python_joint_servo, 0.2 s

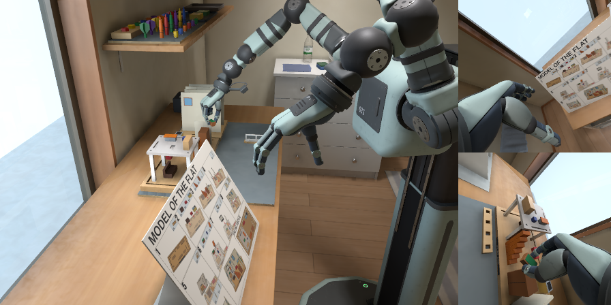R joints 142 44 -7 96 -5 -17 -64, 525 -389 931, 0 0 -100, 90 43 0, 6, tips 12 26 104, 13 52 105, 6 37 56, -8 35 50. L joints 156 -15 -66 114 -64 -20 -7, 434 356 1160, 0 0 -100, -100 0 0, 81, tips 13 10 103, 18 -89 104, 3 -89 105, -11 -90 102. Torso joints 727. Base. Camera 582 888 1458, -8 -89 -46, -99 10 -1
right.servo_j([2.478, 0.773, -0.119, 1.672, -0.094, -0.300, -1.110])
right.gripper.move(0.006)
right.move_thumb(0.012, 0.026, 0.104)
right.move_index(0.013, 0.052, 0.105)
right.move_middle(0.006, 0.037, 0.056)
right.move_ring(-0.008, 0.035, 0.050)
left.servo_j([2.729, -0.263, -1.151, 1.988, -1.120, -0.342, -0.128])
left.gripper.move(0.081)
left.move_thumb(0.013, 0.010, 0.103)
left.move_index(0.018, -0.089, 0.104)
left.move_middle(0.003, -0.089, 0.105)
left.move_ring(-0.011, -0.090, 0.102)
torso.move(0.727)
base.move(0.000, 0.000, 0.000)

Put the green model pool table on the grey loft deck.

right.servo_j([2.415, 0.659, 0.017, 1.662, 0.027, -0.170, -0.842])
right.gripper.move(0.000)
right.move_thumb(0.013, 0.033, 0.102)
right.move_index(0.014, 0.045, 0.103)
right.move_middle(0.005, 0.037, 0.056)
right.move_ring(-0.008, 0.035, 0.049)
